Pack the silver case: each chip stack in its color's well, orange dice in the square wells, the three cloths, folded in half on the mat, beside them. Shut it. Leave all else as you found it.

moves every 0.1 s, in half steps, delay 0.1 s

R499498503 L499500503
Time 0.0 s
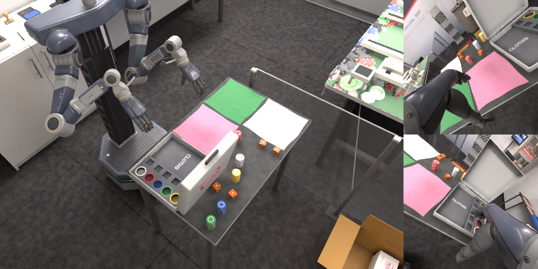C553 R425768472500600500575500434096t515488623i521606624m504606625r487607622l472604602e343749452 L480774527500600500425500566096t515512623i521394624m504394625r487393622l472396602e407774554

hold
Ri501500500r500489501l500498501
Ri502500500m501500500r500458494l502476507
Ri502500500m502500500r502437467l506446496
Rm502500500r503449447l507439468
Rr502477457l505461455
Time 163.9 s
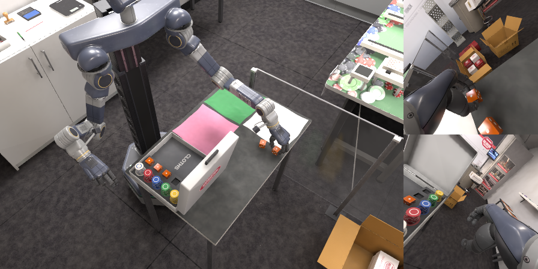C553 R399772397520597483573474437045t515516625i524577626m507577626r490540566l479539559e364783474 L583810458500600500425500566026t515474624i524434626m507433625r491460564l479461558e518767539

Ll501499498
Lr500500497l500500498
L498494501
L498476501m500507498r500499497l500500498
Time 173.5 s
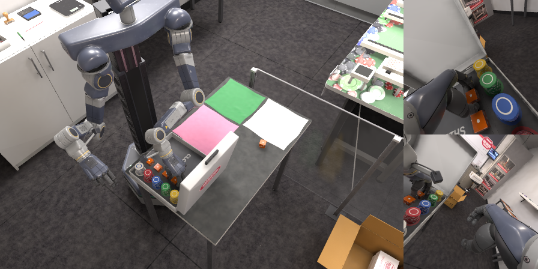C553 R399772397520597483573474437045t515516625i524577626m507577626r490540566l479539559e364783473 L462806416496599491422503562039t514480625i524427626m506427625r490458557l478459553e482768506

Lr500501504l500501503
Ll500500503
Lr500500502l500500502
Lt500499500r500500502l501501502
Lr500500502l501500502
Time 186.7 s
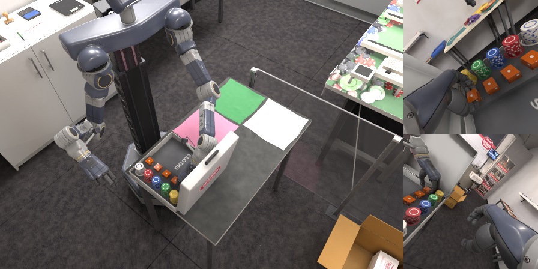C553 R399772397520597483573474437045t515516625i524577626m507577626r490540566l479539559e364783473 L473806407490599489563515576025t515475624i524435626m506434625r489457556l478458551e501761508

hold
hold
Lt501492499i499505499m500503500
Lt499500500i500501500m500501500
Lt500502500i500499500m500499500
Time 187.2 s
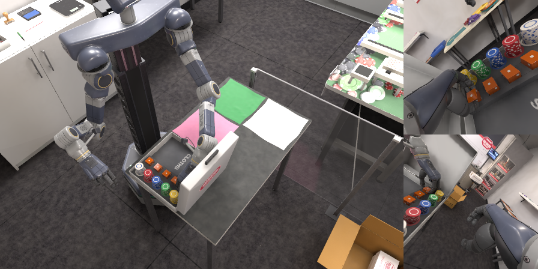C553 R399772397520597483573474437045t515516625i524577626m507577626r490540566l479539559e364783473 L473806407490599489563515576026t515475624i524434626m506433625r489457556l478458551e501761508

Lt500503500i500497500m500497499
Lt500503500
Li500498500m500497500
hold
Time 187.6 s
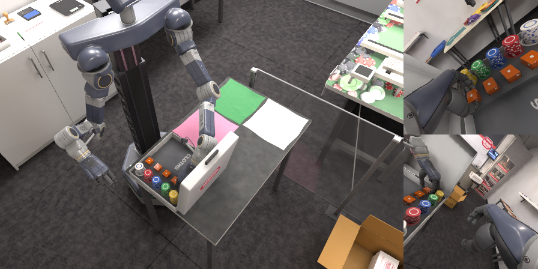C553 R399772397520597483573474437045t515516625i524577626m507577626r490540566l479539559e364783473 L473806407490599489563515576030t515476624i524431626m506431625r489457556l478458551e501761508

Lt500503500m500498500
Lm500498500
Lt500504500m500498500
hold
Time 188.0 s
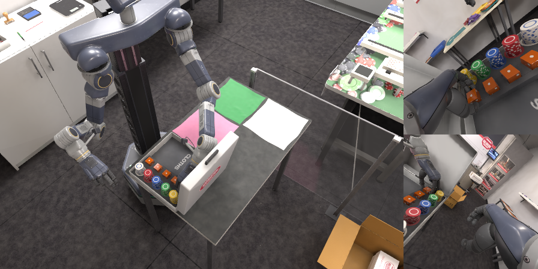C553 R399772397520597483573474437045t515516625i524577626m507577626r490540566l479539559e364783473 L473806407490599489563515576032t515477624i524431626m506430625r489457556l478458551e501761508

hold
R509502509500492500500i500501500m500501500 L501488506t500504501
R523506518500484500500t500499500i500502500m500502500 L503476510
R533508526500476500500 L506460512t500499500e519492506
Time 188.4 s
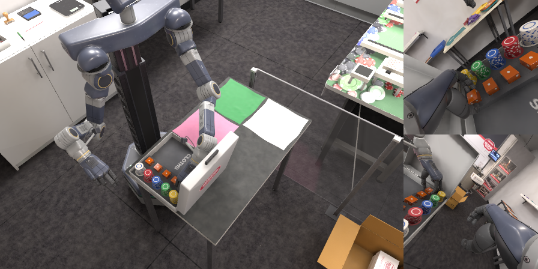C553 R400773398520597484575474440046t515516625i524577626m507577626r490540566l479539559e364783473 L473804408490599489563515576036t514481624i524431626m506429625r489457556l478458551e502761508

R543510532500468500500t500498500i500502500m500502500 L508452520i500499500
R547512534500464500500 L513458534501500497500i500497500r500501502l500501501
R547514534500464500500t500498500i500502500m499502500 L515472546503502496500i500496499m500499500r500501504l501502505
R546514533500464500500 L515480551504502498500i499498499l500501503
